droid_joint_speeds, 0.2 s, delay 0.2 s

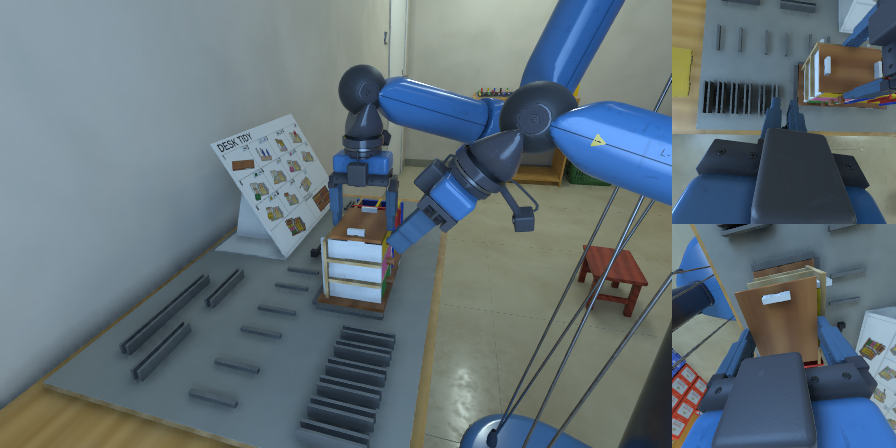R joints -26 15 92 0 -108 -59, 481 -23 987, 0 0 -100, 100 -9 0, 89. L joints -21 -25 131 -6 -66 9, 406 116 1023, 63 -13 -77, -21 -98 0, 12. Torso joints 825. Base. Camera 383 597 1267, 21 -88 -42, -98 -22 -4

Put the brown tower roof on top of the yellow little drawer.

[0.01, 0.01, -0.04, 0.00, 0.03, -0.01, 0.16, 0.01, 0.01, -0.01, 0.01, -0.01, -0.01, 0.87, 0.000, 0.000, 0.000, 0.00]
